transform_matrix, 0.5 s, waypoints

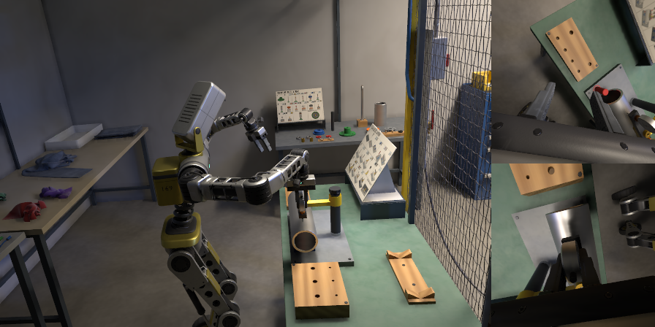R 472 -187 1024, 0 -1 -100, -99 14 0, 20. L 392 340 1099, 41 0 -91, 55 -80 25, 56. Base. Camera 202 -1639 1775, 4 94 -35, 99 -8 -10
right matrix: -0.136 -0.991 -0.001 0.472 -0.991 0.136 -0.013 -0.187 0.013 -0.001 -1.000 1.024; gripper: 0.020
left matrix: 0.729 0.550 0.408 0.392 0.603 -0.798 -0.002 0.340 0.325 0.248 -0.913 1.099; gripper: 0.056
base: 0.000 0.000 0.000

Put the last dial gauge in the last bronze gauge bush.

right matrix: -0.136 -0.991 -0.003 0.472 -0.991 0.136 -0.015 -0.187 0.015 0.001 -1.000 1.023; gripper: 0.035
